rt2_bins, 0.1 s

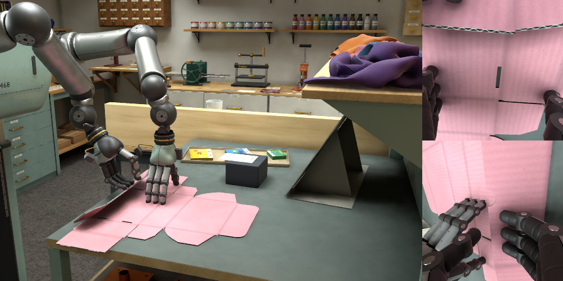R 518 14 908, 63 6 -77, -77 -8 -64, 24, tips 0 -24 145, 23 18 145, 0 18 145, -23 18 145. L 599 80 867, 1 0 -100, -10 99 -1, 126, tips 0 76 145, 23 -75 147, 0 -74 146, -23 -74 147. Base. Camera 1223 -973 1352, -40 88 -26, 91 41 0

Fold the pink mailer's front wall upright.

0 128 128 128 128 128 128 198 128 128 128 128 129 128 128 128 128 128 129 129 128 128 128 128 128 128 16 128 128 128 128 128 128 128 128 128 128 129 128 128 128 128
